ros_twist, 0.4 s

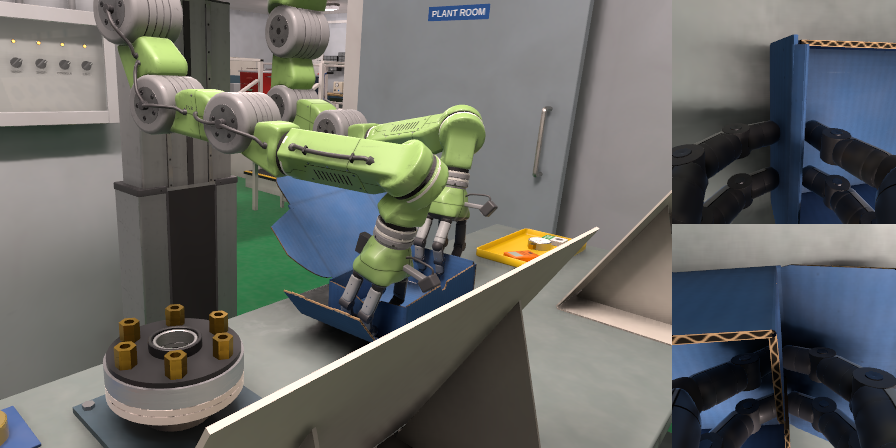R 555 -109 900, -25 1 -97, 0 -100 -1, 0, tips 18 -8 143, 18 4 142, -18 7 143, -18 -5 143. L 545 116 935, 2 -19 -98, 2 -98 19, 13, tips 18 19 146, 18 -10 143, -18 -10 143, -18 19 147. Base. Camera 999 -721 1269, -62 74 -27, 76 65 5

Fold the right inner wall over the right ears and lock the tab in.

right_twist: {linear: {x: 0.000, y: 0.000, z: 0.000}, angular: {x: 0.00, y: 0.00, z: 0.00}}
right_gripper: {position: 0.000}
right_thumb: {thumb_x: 0.000, thumb_y: 0.000, thumb_z: 0.000}
right_index: {index_x: 0.000, index_y: 0.000, index_z: 0.000}
right_middle: {middle_x: 0.000, middle_y: 0.000, middle_z: 0.000}
right_ring: {ring_x: 0.000, ring_y: 0.000, ring_z: 0.000}
left_twist: {linear: {x: 0.005, y: -0.004, z: 0.028}, angular: {x: 0.32, y: -0.72, z: 0.13}}
left_gripper: {position: 0.010}
left_thumb: {thumb_x: 0.000, thumb_y: 0.000, thumb_z: 0.000}
left_index: {index_x: 0.000, index_y: 0.000, index_z: 0.000}
left_middle: {middle_x: 0.000, middle_y: 0.002, middle_z: 0.001}
left_ring: {ring_x: 0.000, ring_y: 0.000, ring_z: 0.000}
cmd_vel: {linear: {x: 0.000, y: 0.000}, angular: {z: 0.000}}
